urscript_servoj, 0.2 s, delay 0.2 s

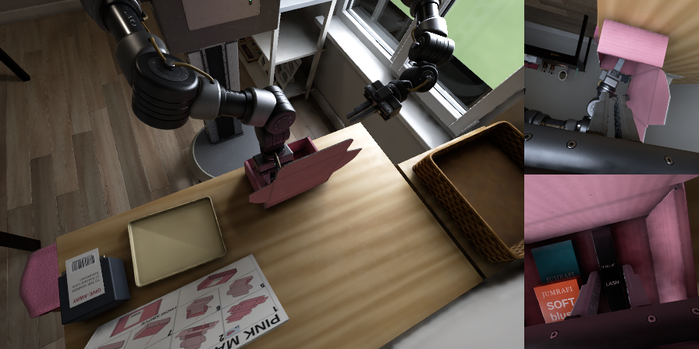R joints 90 -2 -116 88 -64 -13 -1, 532 -13 23, 24 0 -97, 1 -100 0, 32. L joints 71 64 -87 98 -33 45 48, 495 256 165, 0 -92 -38, 100 1 -1, 10. Torso joints 734. Base. Camera 796 -209 720, -38 22 -90, 42 91 4
servoj([1.5698, -0.0277, -2.0282, 1.5386, -1.1126, -0.2327, -0.0137]) # right
rq_move(180) # right
servoj([1.2318, 1.1223, -1.5137, 1.7098, -0.5758, 0.7779, 0.8453]) # left
rq_move(232) # left
set_torso([0.734])
set_base([0.000, 0.000, 0.0000])

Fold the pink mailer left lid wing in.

servoj([1.6201, -0.0178, -1.9915, 1.5846, -1.1555, -0.2022, 0.0184]) # right
rq_move(169) # right
servoj([1.2316, 1.1228, -1.5134, 1.7112, -0.5758, 0.7773, 0.8458]) # left
set_base([0.000, 0.000, 0.0001])
